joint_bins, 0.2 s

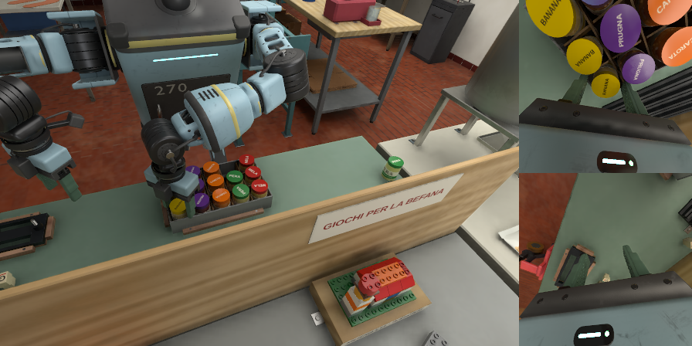R joints 134 69 -102 121 -80 93 -83, 409 -328 155, 0 0 -100, 70 71 0, 61. L joints 121 -6 -104 77 101 -77 36, 461 -104 64, 1 0 -100, 71 71 0, 61. Torso joints 433. Base. Camera 917 -95 631, -64 28 -72, 35 94 6

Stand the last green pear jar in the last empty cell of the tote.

128 128 128 128 128 128 128 141 128 128 128 128 128 128 128 141 128 128 128 128
